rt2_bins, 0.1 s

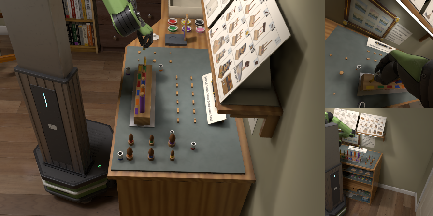R 160 -374 1011, 0 4 -100, -13 -99 -4, 5, tips 16 37 124, 24 58 125, 6 56 125, -10 42 56. Base. Camera -1166 -861 1972, 69 20 -70, 31 -95 4

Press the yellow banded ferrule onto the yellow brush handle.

0 123 126 128 125 127 115 255 128 128 128 128 128 128 128 128 128 128 128 128 128 128 128
